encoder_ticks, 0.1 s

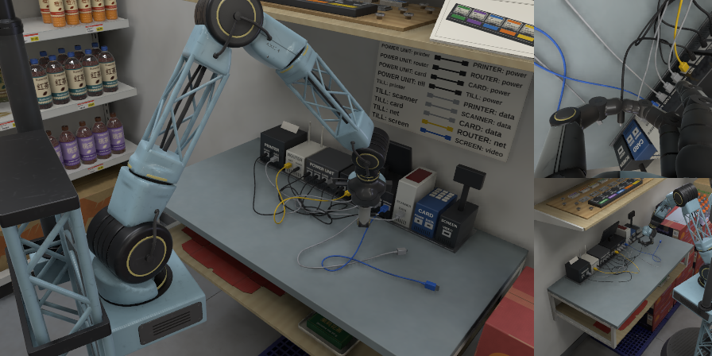R joints -13 27 -26 114 52 37 -99, 722 -12 104, 29 25 -92, 61 70 38, 0, tips 0 -13 158, 30 95 176, 0 7 161, -30 95 176. Torso joints 456. Base. Camera -126 -818 851, 47 73 -49, 85 -53 2
1901,2360,1755,3344,2644,2472,923,0,0,-13,158,30,95,176,0,7,161,-30,95,176,456,0,0,2048

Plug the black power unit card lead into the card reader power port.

1970,2412,1785,3261,2623,2580,784,0,0,6,145,30,95,176,0,-22,138,-30,95,175,457,0,0,2048
